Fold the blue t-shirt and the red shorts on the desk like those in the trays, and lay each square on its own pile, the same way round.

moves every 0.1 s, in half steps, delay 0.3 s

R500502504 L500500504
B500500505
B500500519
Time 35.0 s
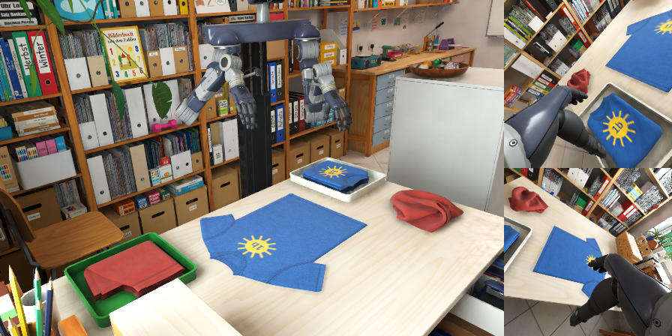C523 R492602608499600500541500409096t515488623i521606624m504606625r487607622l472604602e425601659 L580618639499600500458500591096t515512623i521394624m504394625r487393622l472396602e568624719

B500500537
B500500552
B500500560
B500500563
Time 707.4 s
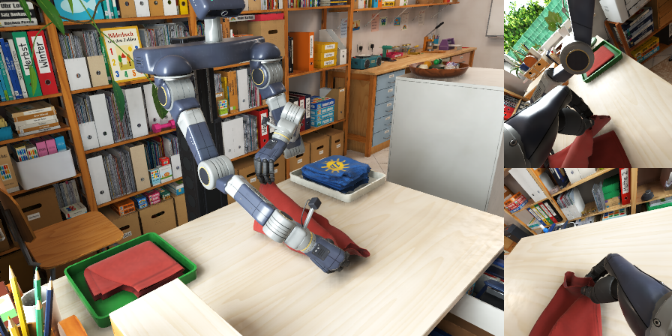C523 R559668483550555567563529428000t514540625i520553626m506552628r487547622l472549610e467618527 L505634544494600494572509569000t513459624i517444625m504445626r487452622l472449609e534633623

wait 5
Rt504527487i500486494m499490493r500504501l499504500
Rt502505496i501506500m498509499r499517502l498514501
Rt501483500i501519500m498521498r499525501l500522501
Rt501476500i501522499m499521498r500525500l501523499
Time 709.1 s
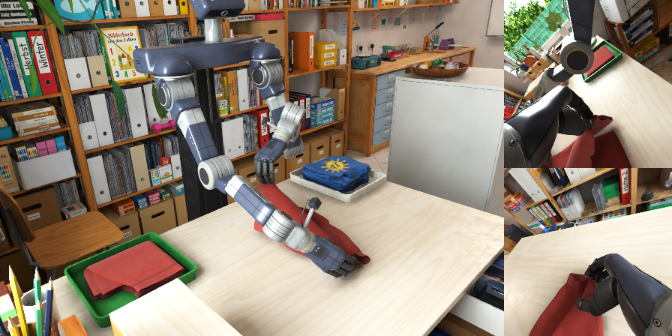C523 R559668483550555567563529428046t515516624i521577625m504577625r487577621l473579609e467618527 L505634544494600494572509569000t513459624i517444625m504445626r487452622l472449609e534633623

hold
hold
hold
hold
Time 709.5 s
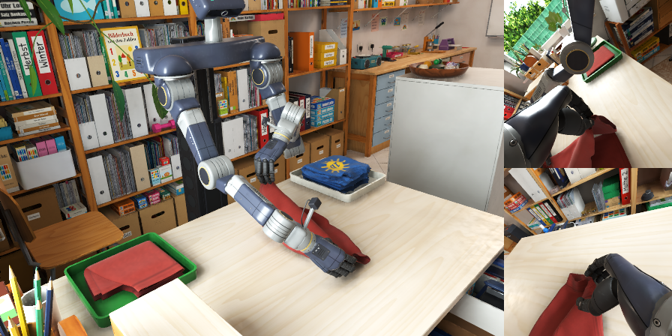C523 R559668483550555567563529428045t515517624i521577625m504577625r487577621l472580609e467618527 L505634544494600494572509569000t513459624i517444625m504445626r487452622l472449609e534633623

hold
hold
hold
hold
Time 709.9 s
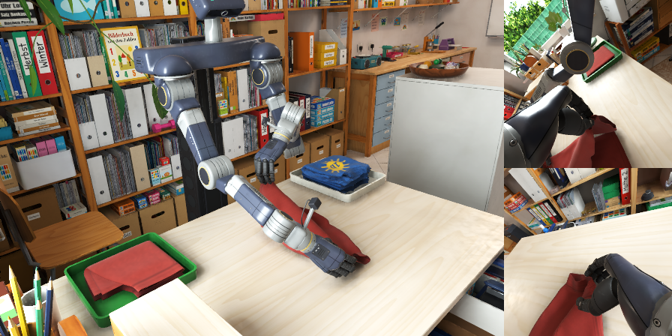C523 R559668483550555567563529428045t515517624i521577625m504577625r487577621l472580609e467618527 L505634544494600494572509569000t513459624i517444625m504445626r487452622l472449609e534633623

hold
hold
R491488496
R482476487
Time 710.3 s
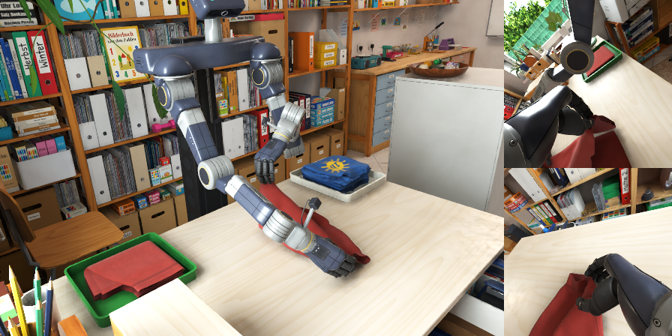C523 R559668483550555567563529428045t515517624i521577625m504577625r487577621l472580609e467618527 L505634544494600494572509569000t513459624i517444625m504445626r487452622l472449609e534633623

R475468479
R474464477
R475460475
R475462475
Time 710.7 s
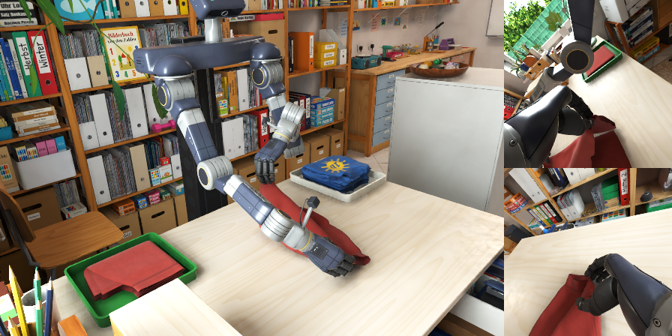C523 R557667481551555566563529428045t515517624i521577625m504577625r487577621l472580609e466618527 L505634544494600494572509569000t513459624i517444625m504445626r487452622l472449609e534633623

R477466478
R480472484
R488482490
hold
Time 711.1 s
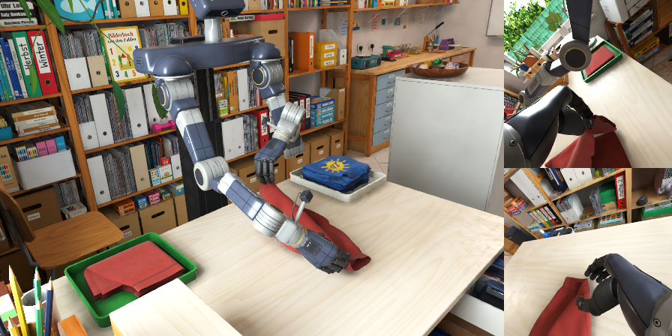C523 R551658475551555566563529428045t515517624i521577625m504577625r487577621l472580609e464617524 L505634544494600494572509569000t513459624i517444625m504445626r487452622l472449609e534633623

hold
hold
hold
hold
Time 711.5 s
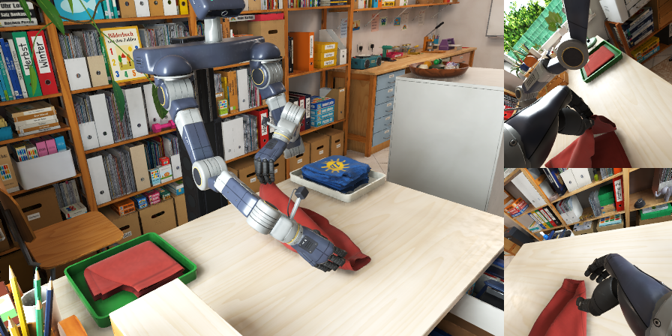C523 R549655472550555567563529428045t515517624i521577625m504577625r487577621l472580609e463617522 L505634544494600494572509569000t513459624i517444625m504445626r487452622l472449609e534633623

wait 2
R493494504498498501500
R488490502495496503500
R482486501491494505500
R477480499488492507500
R470476498485488510500 L499500503
R465472498483486511500
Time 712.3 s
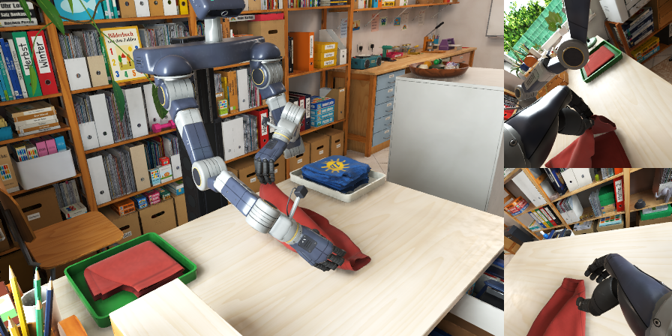C523 R548654472549557566564529428045t515517624i521577625m504577625r487577621l472580609e462617522 L505634544494600494572509569000t513459624i517444625m504445626r487452622l472449609e534633623

R461468498480486509500 L498500501
R459468499480484509500
R457470500480484509500 L496498500
R457470500479484507500 L496498500
